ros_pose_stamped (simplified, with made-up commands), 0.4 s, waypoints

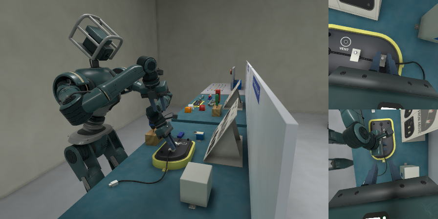R 467 -137 314, 5 39 -92, 98 14 11, 33. L 494 -39 89, 49 1 -87, 1 -100 0, 17. Base. Camera 804 -916 524, -36 90 -25, 93 36 -4
right_pose: {position: {x: 0.4674, y: -0.1369, z: 0.3136}, orientation: {x: -0.635, y: -0.746, z: -0.168, w: 0.108}}
right_gripper: {position: 0.0325}
left_pose: {position: {x: 0.4942, y: -0.0390, z: 0.0888}, orientation: {x: -0.967, y: -0.003, z: -0.255, w: 0.003}}
left_gripper: {position: 0.0170}
base: {forward: 0.0000, left: 0.0000, turn_left: 0.000}

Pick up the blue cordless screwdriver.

left_pose: {position: {x: 0.4941, y: -0.0391, z: 0.0948}, orientation: {x: -0.967, y: -0.003, z: -0.255, w: 0.002}}
left_gripper: {position: 0.0222}
base: {forward: 0.0000, left: -0.0001, turn_left: 0.000}
